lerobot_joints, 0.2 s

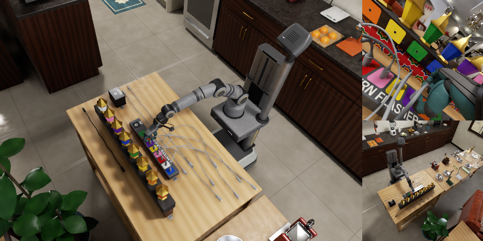R joints 3 43 -5 61 10 32 -3, 701 -36 70, 13 6 -99, 98 -12 13, 7, tips 14 25 90, 15 54 92, 5 36 62. Torso joints 415. Base. Camera 1118 746 1444, -38 -47 -80, -82 57 5
{"j1.pos": 2.6, "j2.pos": 43.1, "j3.pos": -4.7, "j4.pos": 61.2, "j5.pos": 9.8, "j6.pos": 31.7, "j7.pos": -2.9, "grip.pos": 9, "thumb_x.pos": 14.5, "thumb_y.pos": 25.1, "thumb_z.pos": 90.3, "index_x.pos": 14.7, "index_y.pos": 53.9, "index_z.pos": 91.7, "middle_x.pos": 5.3, "middle_y.pos": 36.1, "middle_z.pos": 61.5, "t1.pos": 415.4, "forward.pos": 0.0, "left.pos": 0.0, "turn_left.pos": 0.0}

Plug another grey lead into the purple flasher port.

{"j1.pos": 2.5, "j2.pos": 42.9, "j3.pos": -4.8, "j4.pos": 61.1, "j5.pos": 9.7, "j6.pos": 31.9, "j7.pos": -2.8, "grip.pos": 9, "thumb_x.pos": 14.6, "thumb_y.pos": 24.4, "thumb_z.pos": 90.3, "index_x.pos": 14.3, "index_y.pos": 53.4, "index_z.pos": 91.6, "middle_x.pos": 5.3, "middle_y.pos": 36.2, "middle_z.pos": 62.2, "t1.pos": 415.4, "forward.pos": 0.2, "left.pos": 0.0, "turn_left.pos": 0.0}
